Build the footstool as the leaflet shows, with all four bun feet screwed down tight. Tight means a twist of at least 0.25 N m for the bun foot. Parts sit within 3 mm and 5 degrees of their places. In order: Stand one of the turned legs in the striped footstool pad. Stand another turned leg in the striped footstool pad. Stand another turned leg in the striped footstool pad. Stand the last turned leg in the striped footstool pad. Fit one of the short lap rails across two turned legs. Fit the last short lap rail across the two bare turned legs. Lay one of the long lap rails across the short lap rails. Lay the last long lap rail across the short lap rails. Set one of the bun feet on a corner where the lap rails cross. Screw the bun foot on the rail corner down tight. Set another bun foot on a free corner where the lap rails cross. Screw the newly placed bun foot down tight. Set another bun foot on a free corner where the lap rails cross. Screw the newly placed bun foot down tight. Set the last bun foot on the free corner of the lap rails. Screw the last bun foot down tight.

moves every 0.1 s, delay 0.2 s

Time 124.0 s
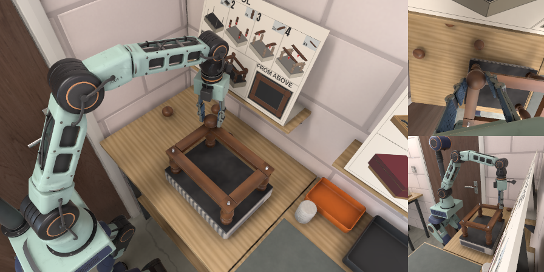C551 R508675414501600501597499474058e438594362

R500500500500445500500
R500500501501445501500
R501500500501445501500
R500500500500445501500
R499500500500445500500
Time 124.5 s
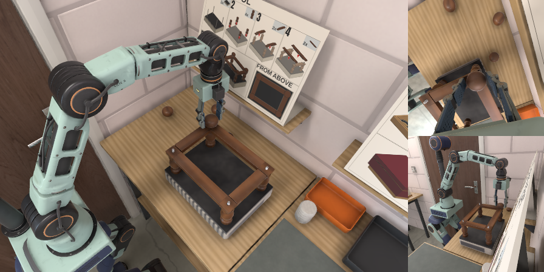C551 R508675414500600502571499570058e441594358

R500500500500444500500
R500500499500445501500
R500500500500445501500
R501500500500445501500
R500500500500445501500
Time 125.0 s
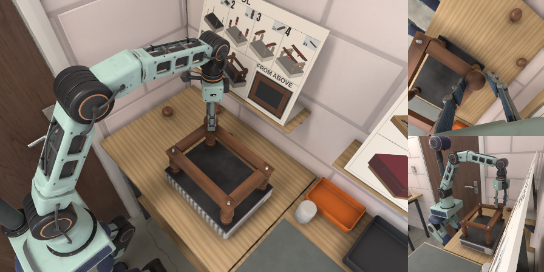C551 R508675414499600501474499596058e444595356

R500500500501445501500
R500500500501444500500
R500500500500445500500
R500500500500445500500e509503492
R500501500500445501500
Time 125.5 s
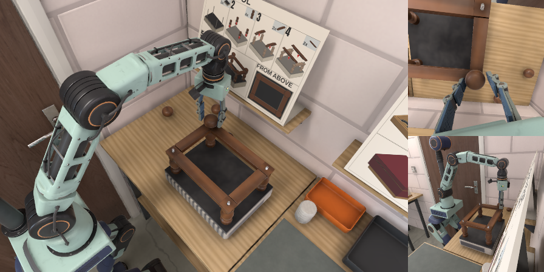C551 R508675414499600499403499524058e448596353

R500500499500445501500
R500500501500448500500
R500500500500468500500
hold
hold
